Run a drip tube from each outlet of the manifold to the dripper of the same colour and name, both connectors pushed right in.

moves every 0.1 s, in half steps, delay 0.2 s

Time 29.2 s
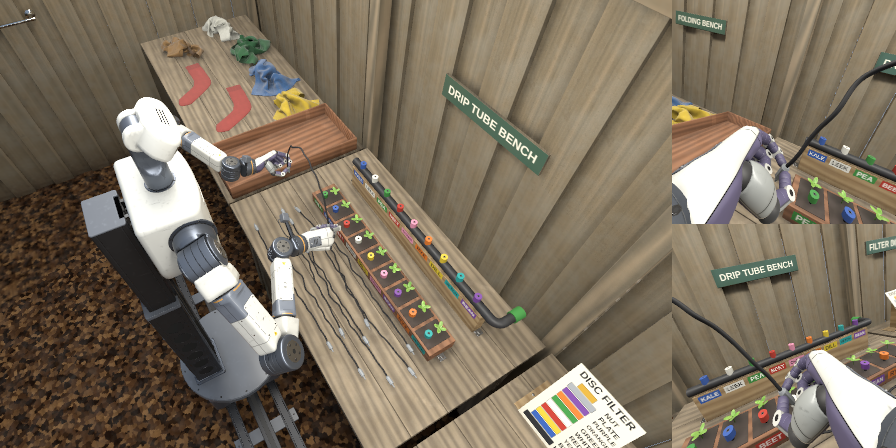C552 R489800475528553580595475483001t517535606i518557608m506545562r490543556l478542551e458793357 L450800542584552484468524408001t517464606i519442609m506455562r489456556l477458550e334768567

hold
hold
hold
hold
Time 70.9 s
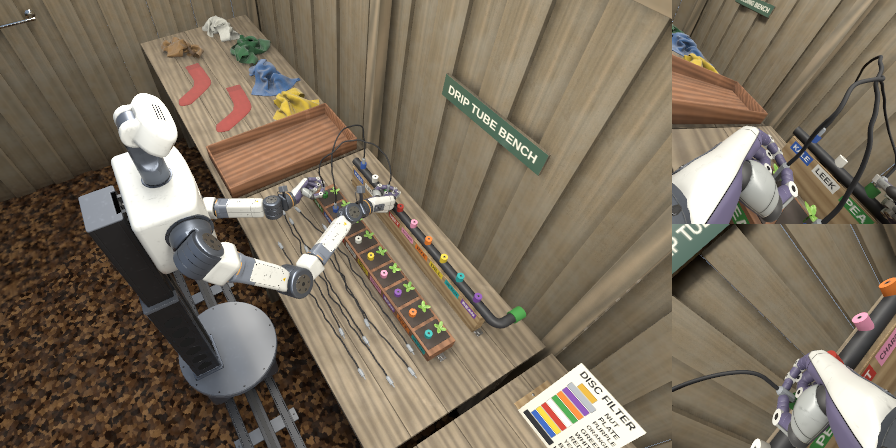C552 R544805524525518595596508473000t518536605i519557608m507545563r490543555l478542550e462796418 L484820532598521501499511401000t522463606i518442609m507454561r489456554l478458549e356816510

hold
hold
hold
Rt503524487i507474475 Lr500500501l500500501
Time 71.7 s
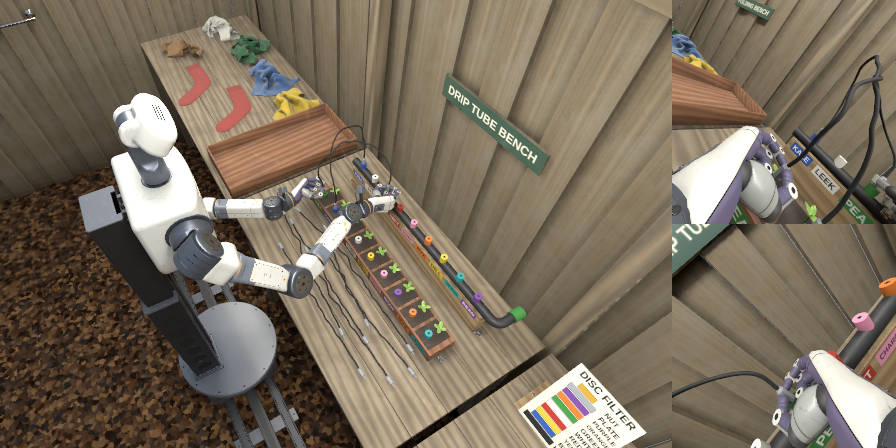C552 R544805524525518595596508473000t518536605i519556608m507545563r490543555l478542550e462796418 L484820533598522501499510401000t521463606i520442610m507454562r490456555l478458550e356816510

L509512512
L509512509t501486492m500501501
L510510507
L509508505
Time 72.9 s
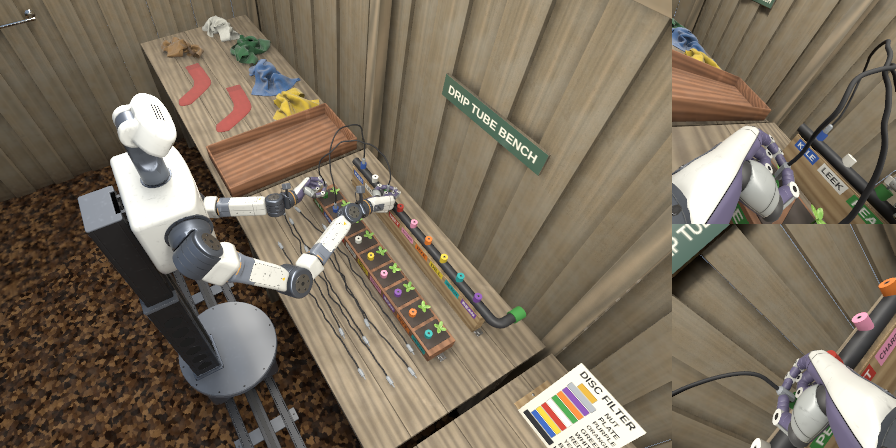C552 R544805524525518595596508473000t518536605i519557608m507545563r490543555l478542550e462796418 L486823536597525500499506400000t524463606i518442609m507455563r490456556l477458550e358816510

hold
hold
hold
L501520498
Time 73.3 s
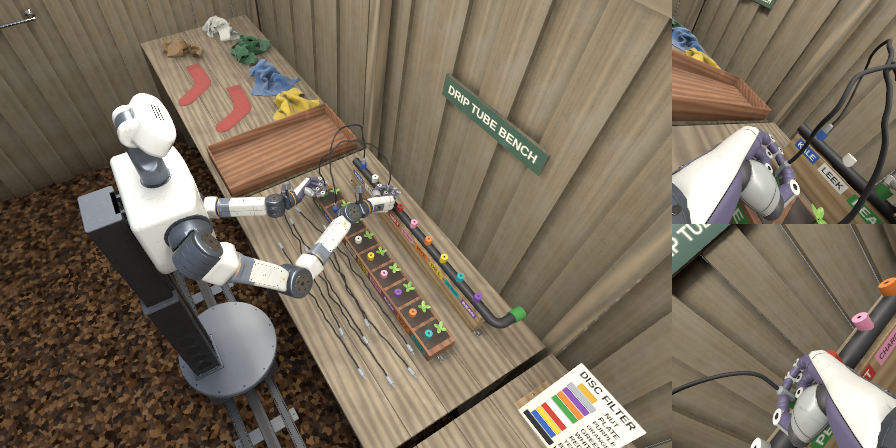C552 R544805524525518595596508473000t518537605i519557608m507545563r490543555l478542550e462796418 L486823535597525500499506400000t525461605i518441609m507455563r490456556l477458550e358816510

L501508498
L500504500
Rt503523488i507474474 L500502500
L500500500
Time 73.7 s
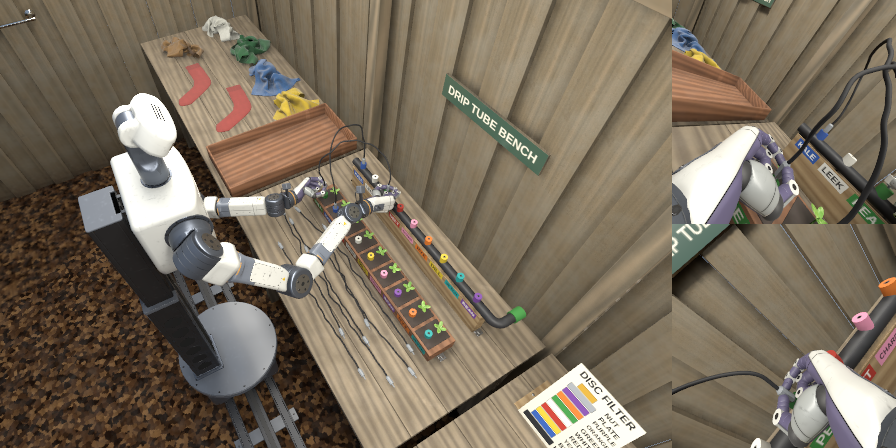C552 R544805524525518595596508473000t518536605i519557608m507545563r490543555l478542550e462797418 L486823535597526500499506400000t523461606i518441609m507455563r490456556l478458550e358816510

Lt499476481i507528477
L500502500t498480485i506525481m500499499r500500499
Lt498484489i505522486m500499498r499499498l500499499
Lt497488492i504518489
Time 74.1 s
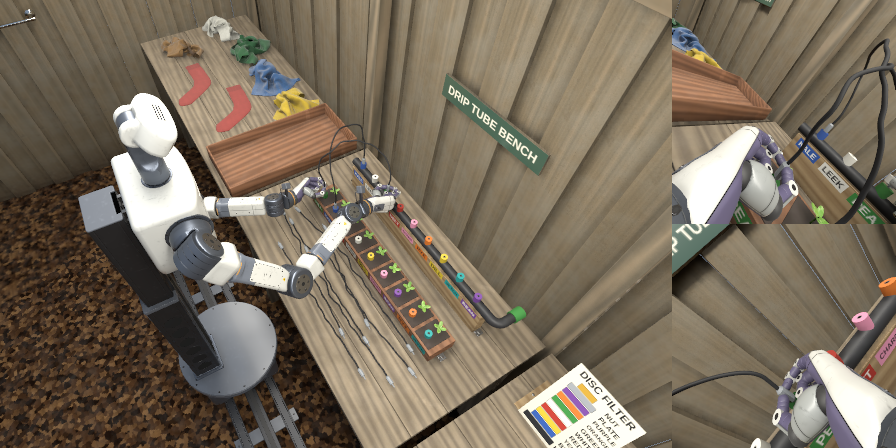C552 R544805524525518595596508473000t518536605i519557607m507545563r490543555l478542550e462797418 L485823535596526500499505400000t523461606i518441609m507455563r490456556l478458550e357817510

Lt498485490i505520487r499500500l501500500
Lt498487492i504517490m500500501r500500501
L504506502l501501501
L505508503
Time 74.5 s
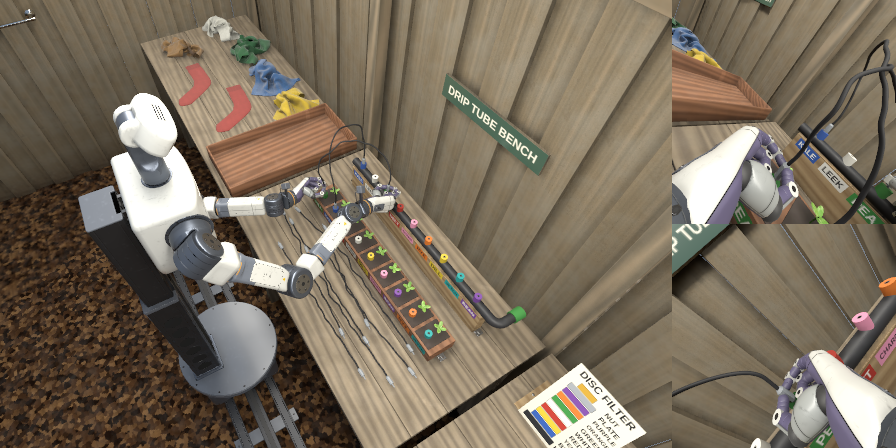C552 R544805524525518595596508473000t518536605i519557607m507545563r490543555l478542550e462796418 L485823535597526500499505400000t522463606i518442610m507454561r489456555l478457550e357816510

L505510503t498485491i504518489r500501500
L504512502t499483489i505521487
L504516502t499480486i505523484
L504520500t500478484i506525481m500501501
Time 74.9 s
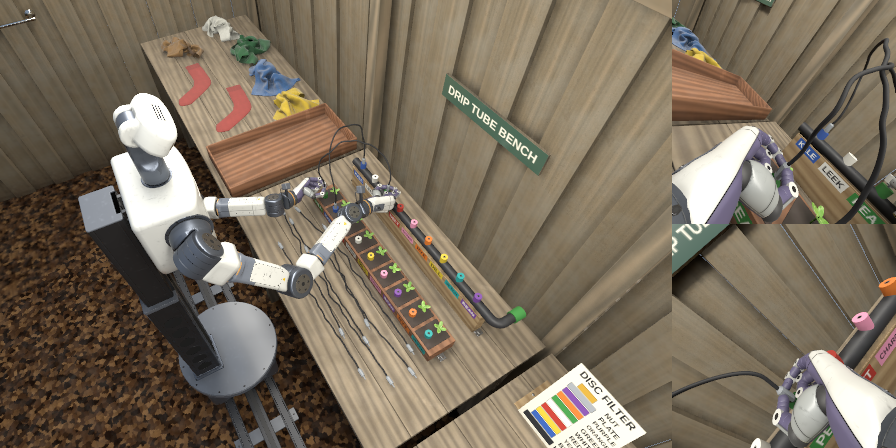C552 R544805524525518595596508473000t518536605i519557607m507545563r490543555l478542550e462796418 L485823535597526500499505400000t522463606i518442610m507454562r490457555l478458550e357816510

L505524498t500475482i507527479e502500501
L504524497t500473479i507528476
L503522499
hold
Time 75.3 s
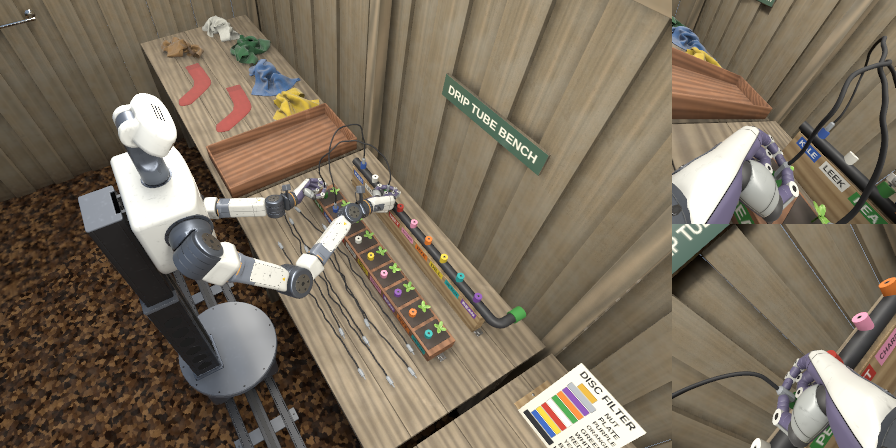C552 R544805524525518595596508473000t518536605i519557607m507545563r490543555l478542550e462796418 L486824535597525500499506400000t523462606i518442609m507455563r490457555l478458550e358816510

Lt499475480
hold
Rt502517492i505478481 L503518499t499480486i505524484
R503512499t501506498i502491495 L502510501t499493496i501510496
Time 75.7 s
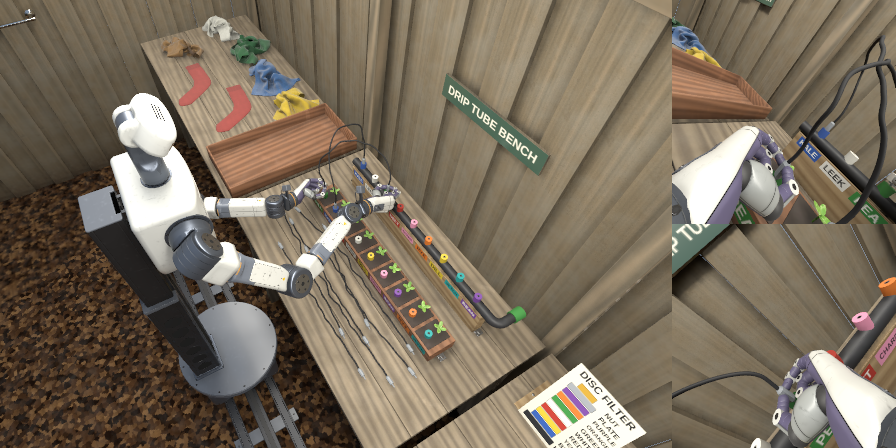C552 R544805524525518595596508473000t518536605i519557607m507545563r490543555l478542550e462796418 L486825535597525500499506400000t524461605i518441609m507455563r490457555l478458550e358816510

R504502497t500499500i500501500 L501502503t500501500i500499500
R503498499499502502500t500497500i499503500 L504500502t500503500i500497500
R504496502i499503500 L504496502499498502500t500504500i500496499
R505486503492500502500 L506486506499498506500
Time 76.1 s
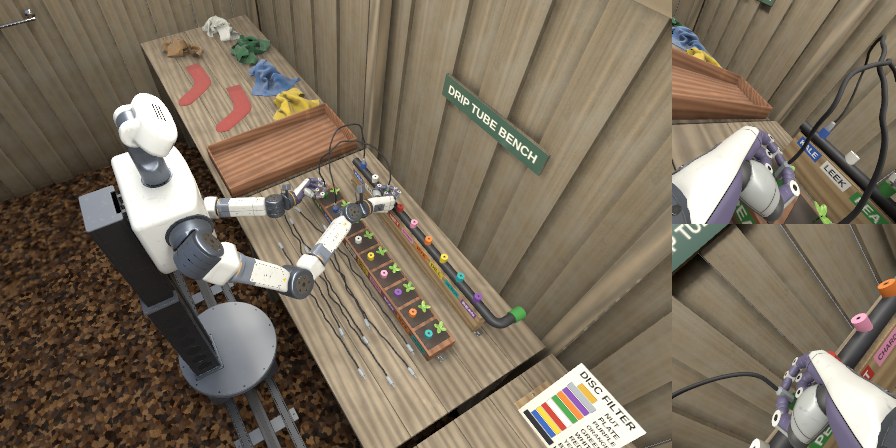C552 R545805523525519595596508473002t518534606i519558608m507545563r490543555l478542550e463796417 L486825535596526500499505400000t524463606i518440610m507455563r490457555l478458550e357817510

R507476504484498505500 L508474507500500512500
R505472503476496507500e552452483 L508472507501500514500t500501500e516496525
R502480501473496508500e549454486 L504478500501500514500t499500500m500501502r500501502l500501501e513494530
R500488500481498506500t500501500i499502500m500499503r500499502l500499501e529470493 L500488500500500509500t496501501m500501506r500502504l500501503
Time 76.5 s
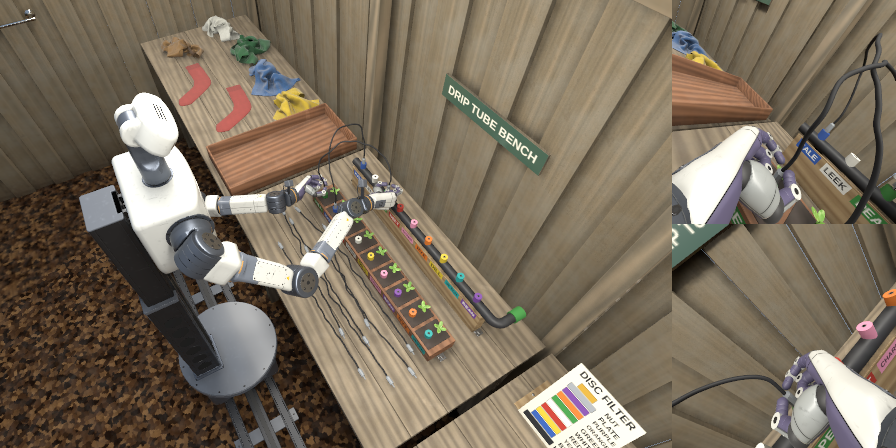C552 R545802524524527593596509472005t518533605i519560608m507545563r490543555l478542550e466794416 L487821536595532501499505400005t524467606i518437609m507455563r490457555l478458550e359816511

Rm500499507r500497504l500499503e510490499 L498496499500500504500t495501501i500501500m500502507r500502507l501502506
Rt500500501m500498507r500499504l501498506 Li500501499m500501507l501501504
R500500500t500499501m500500506r500498504l501499504 Lt497501500m499500505l501502503
Rm500500505r500499506 Lm499499504r500500502l501501503
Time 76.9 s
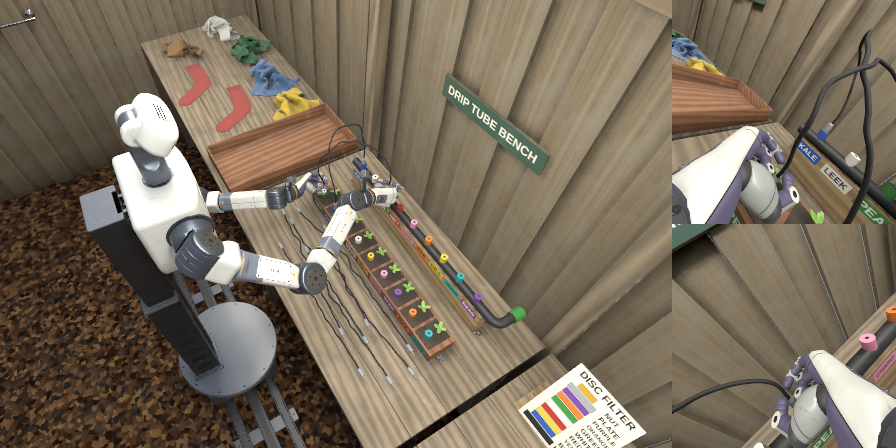C552 R545800524522538590596509473004t518533605i518562608m507544568r490541558l478541552e473787414 L487819536593537501499505400005t520467606i518437609m507457569r490459561l478460555e360816515

Rm500500502l500500502 Lr500500502
R498500499m500500502r500500504 Lr500500502
R496498498l500500502 L496500498r500500502l500500502
R497498496l500500502
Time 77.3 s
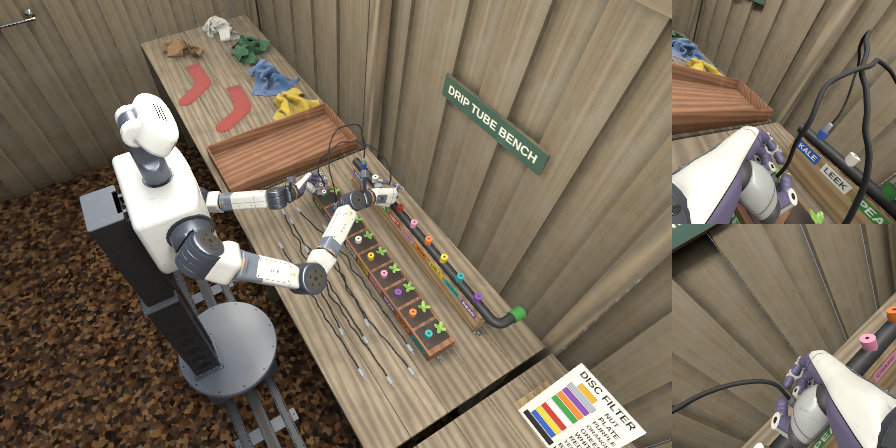C552 R545800524522538590596509473005t518532606i518562608m507543573r490540564l478540557e473787414 L487819536593537501499505400006t518468606i518437608m506457574r490459564l479461558e361816515

hold
Rl501500501
hold
Rt500505500i501495500l501499501 L500500500t500495500i501505500
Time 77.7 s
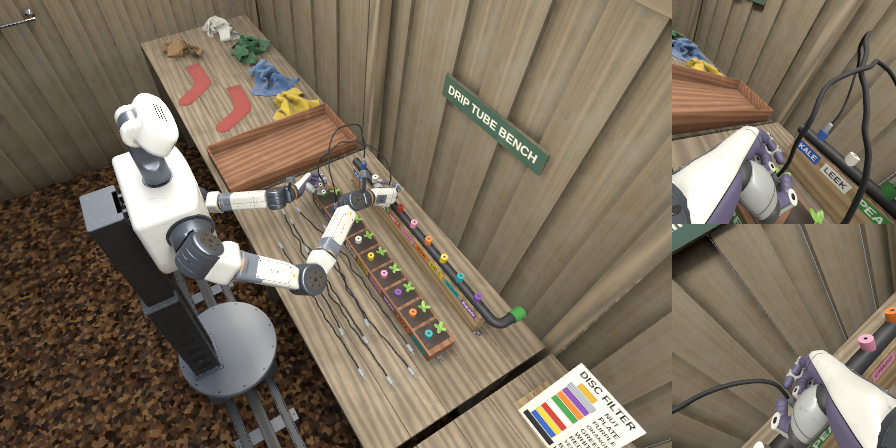C552 R545800523522538590596509473006t518532606i518562608m507543574r490540566l478540559e473788414 L487819536593537501499505400006t518468606i518437608m506457574r490459566l479461560e360816515

R499502497 L498500499e499496511
R498502495i501495500 L496500500i501505500e497494519
Ri500495500 L495502502i500505500e497494521
R498504499i500495500 L497504501i500505500e499496518
Rt500501500i501495500 L500506500t499498500i500505500e501498510
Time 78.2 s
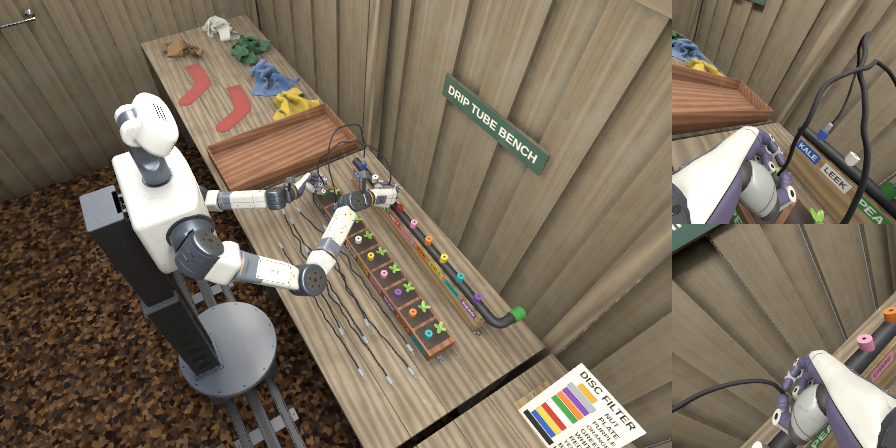C552 R545800522522538590596509473000t518537607i519557608m507543574r490540566l479539560e473788413 L486819536593537501499506400000t518465607i519443608m506456574r490459566l479461560e360815517

R499508502t500503500i501495499 L502508501t499503499i500505499
R502512501t500504500i501495499 L502510501i501505499
R502516501t499502499i499499499 L501512503i501505498
R502516501t501512493i502488492m500500499r500500499l500501499 L502510501i501502499
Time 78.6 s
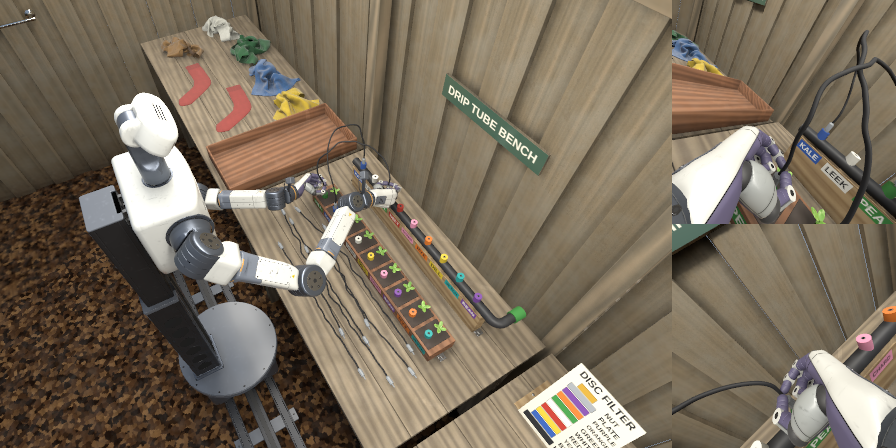C552 R544800522522537590596509473000t518537607i519553609m507543574r490540566l479539560e473788413 L486820536593537501499506400000t518466607i519448608m506457574r490459566l479461560e360815519

Rt503522484i505479483m500500497r500500497l500500497 Lt501488495i502509494m500500499r500500499l500499498
Rt504528477i507474476l501500497 Lt503477487i504518486m500500497r500500497l501500497
Rt504528478i507475477m500500497r500500497l501500497 L500508500t504472481i506523479l501500497
Rm500500497r500500497l501501497 Lt504473481m500500497r500500497l501499497
